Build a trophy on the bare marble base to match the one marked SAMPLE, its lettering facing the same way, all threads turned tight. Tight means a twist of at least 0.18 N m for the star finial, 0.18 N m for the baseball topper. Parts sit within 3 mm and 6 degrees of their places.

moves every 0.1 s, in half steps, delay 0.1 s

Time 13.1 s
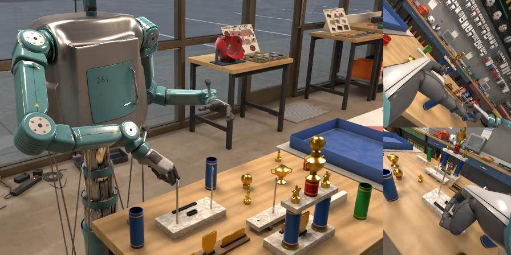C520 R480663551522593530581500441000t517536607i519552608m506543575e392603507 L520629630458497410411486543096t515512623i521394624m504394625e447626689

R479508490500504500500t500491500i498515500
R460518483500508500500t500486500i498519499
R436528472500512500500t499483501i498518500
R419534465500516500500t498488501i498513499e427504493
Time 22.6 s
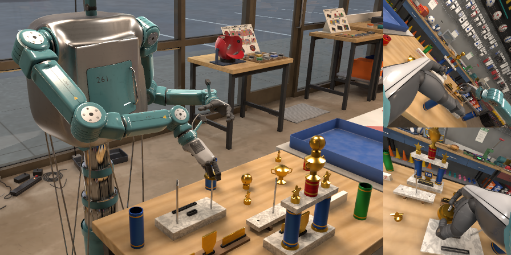C520 R516656546534593515540500409028t516518607i516577607m506545563e423603530 L520629629458497410411486543096t515512623i521394624m504394625e447626689

R500574500
R500574500
R498574501
R498568501
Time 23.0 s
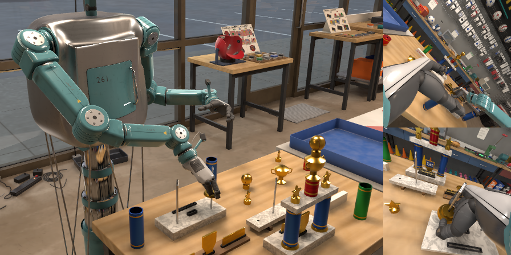C520 R516672546534593515541500409028t516518607i516577607m506545563e423607535 L520629629458497410411486543096t515512623i521394624m504394625e447626689

R498558501
R498542501
R498526501
R498512501
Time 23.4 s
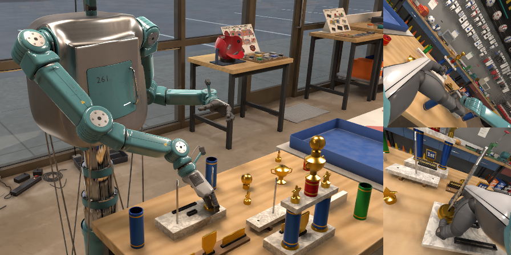C520 R515683546534593515541500409028t516518607i516577607m506545563e424609543 L520629630458497410411486543096t515512623i521394624m504394625e447626689

Rt499509497i502490497
R498502501
hold
Rt499506498i501492498
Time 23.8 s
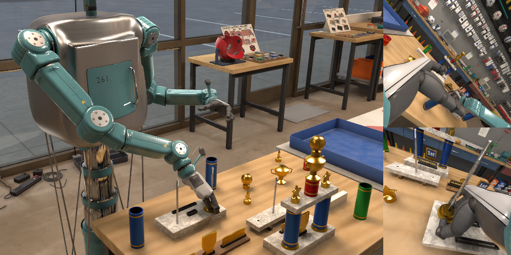C520 R515684546535593515541500409028t517519607i517578608m506545563e424610544 L520629630458497410411486543096t515512623i521394624m504394625e447626689

Rt499502500i500497500
Rt500499500i499500500
Ri500501501
Rt500499500
Ri500501501
hold
Rt500499500
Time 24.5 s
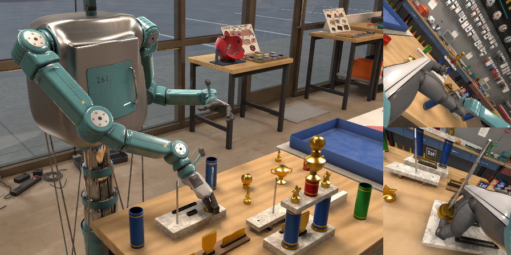C520 R515684546535593515541500409029t516517607i516579608m506545563e424610544 L520629630458497410411486543096t515512623i521394624m504394625e447626689

hold
R502498499 L500498500
R499482498 L500484500
R494462497e492492463 L500468500
R485440488500498500500t500499500i500499499m500499505e480488440 L500446500
R477424481501496502500m500498507e471486427 L500430500
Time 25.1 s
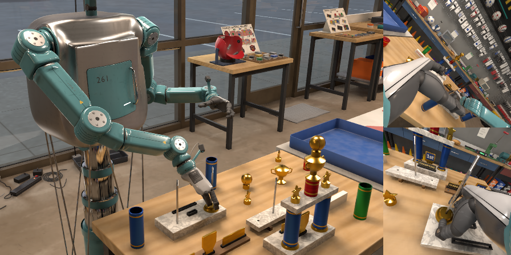C520 R514678545535593515541500409030t516517607i516579609m507544563e423609540 L520624630458497410411486542096t515512623i521394624m504394625e447625690

R474414471501492502500m500498507e467480423 L500422500
R476410458500490500500m500500506e467472423 L500424500
R481412447500488500500t499500500m500501505e469464426 L500438500
R485416440501488502500e470460432 L500458500
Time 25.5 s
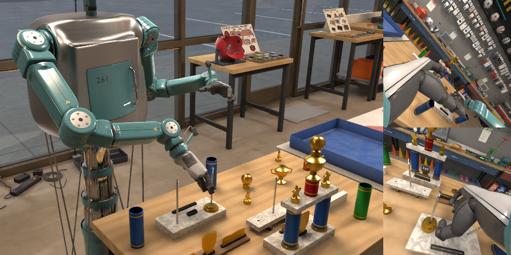C520 R509660538534593517546499411029t517516607i516578608m507543572e416605524 L520608630458497410411486542096t515512623i521394624m504394625e448623695

R490418438501488502500e473456440 L500478500
R497420437500488500500e477452447
R505420436500490500500e486450455 L500500500
R515418438502492499500e496450466
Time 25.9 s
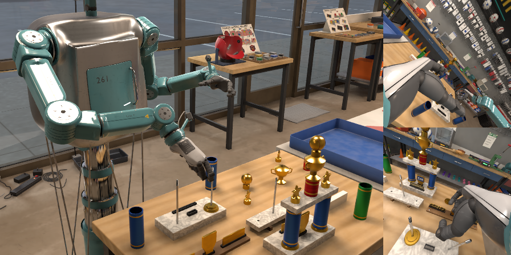C520 R507642524532593519553499415030t516516607i516578608m506543574e410596511 L520604630458497410411486543096t515512623i521394624m504394625e449622696

R526418442
R535418446500498500500
R545422452
R551424456
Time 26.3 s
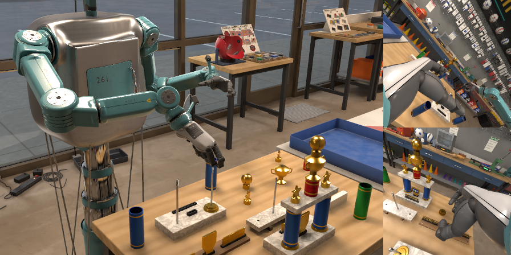C520 R514625512531593521556500417030t516516607i516578608m506543574e412585506 L520604629457497410411486543096t515512623i521394624m504394625e449622696

R553426459
R551432463500500500500
R539448471
R527464479
